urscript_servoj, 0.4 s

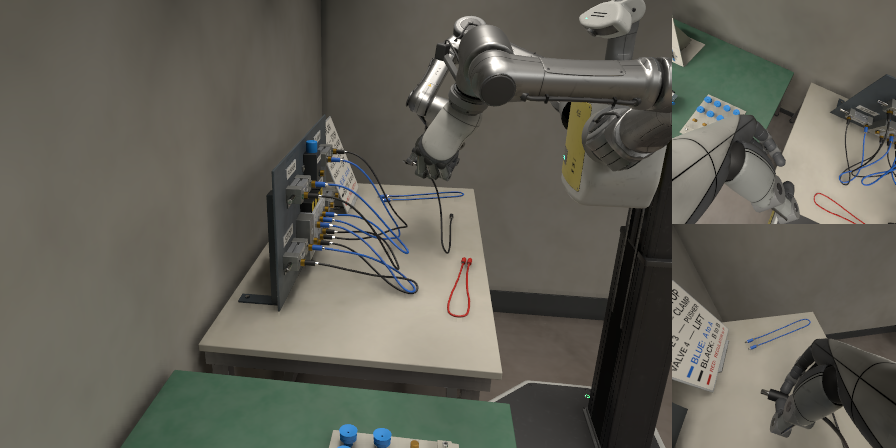R joints 105 59 -111 117 -101 87 25, 545 -274 237, 57 -1 -82, -40 -88 -26, 0, tips 18 40 122, 19 62 122, 7 48 68, -11 46 60. L joints 43 117 -44 87 -46 80 -133, 459 503 463, -12 -74 -66, -60 -48 64, 12, tips 16 -31 122, 18 -71 124, 7 -47 80, -11 -43 71. Torso joints 742. Base. Camera 471 1555 759, 16 -91 -37, -99 -17 0
servoj([1.8382, 1.0383, -1.9436, 2.0338, -1.7709, 1.5176, 0.4342]) # right
rq_move(255) # right
set_thumb([0.018, 0.040, 0.122]) # right
set_index([0.019, 0.062, 0.122]) # right
set_middle([0.007, 0.048, 0.068]) # right
set_ring([-0.011, 0.046, 0.060]) # right
servoj([0.7460, 2.0399, -0.7616, 1.5225, -0.8007, 1.3977, -2.3195]) # left
rq_move(227) # left
set_thumb([0.016, -0.031, 0.122]) # left
set_index([0.018, -0.071, 0.124]) # left
set_middle([0.007, -0.047, 0.080]) # left
set_ring([-0.011, -0.043, 0.071]) # left
set_torso([0.742])
set_base([0.000, 0.000, 0.0000])

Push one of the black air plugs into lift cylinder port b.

servoj([1.6808, 1.0920, -1.9156, 1.8462, -1.9381, 1.1870, 0.1316]) # right
set_thumb([0.022, 0.067, 0.108]) # right
set_index([0.024, 0.037, 0.107]) # right
servoj([0.7446, 2.0411, -0.7653, 1.5238, -0.7988, 1.3941, -2.3229]) # left
rq_move(226) # left
set_thumb([0.017, -0.031, 0.122]) # left
set_index([0.018, -0.070, 0.124]) # left
set_middle([0.006, -0.047, 0.079]) # left
set_torso([0.744])
